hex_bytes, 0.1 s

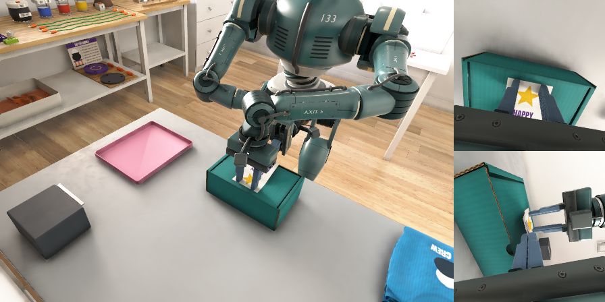R 142 501 591, -52 21 -83, -13 -98 -17, 0. L 83 507 507, 0 100 -1, -81 0 58, 34. Base. Camera 600, 4 63 77, 100 -6 0

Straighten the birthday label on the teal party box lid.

7FF80D7FF800800800E66800800800800800800B11800800800
